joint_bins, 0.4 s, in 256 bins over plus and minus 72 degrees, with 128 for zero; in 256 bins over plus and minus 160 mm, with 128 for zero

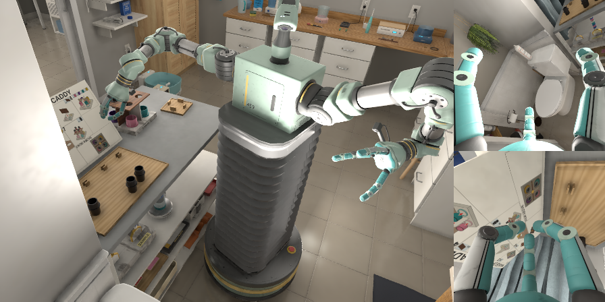R joints 82 94 -84 122 -139 78 118, 429 -522 181, 53 -18 -83, 29 96 -3, 15, tips 0 -16 146, 13 8 147, -13 8 147. L joints 152 43 82 138 3 135 5, 198 396 320, 85 -48 -21, -53 -80 -29, 142, tips 0 82 147, 71 -41 147, -71 -41 147. Torso joints 388. Base. Camera 939 545 897, -60 -50 -63, -66 75 5

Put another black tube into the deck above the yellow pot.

124 107 129 122 124 125 129 27 128 128 128 128 128 128 128 128 128 128 128 128 128 128 128 128 255 128 128 128 128 128 128 128 128 128 128 128 128 128
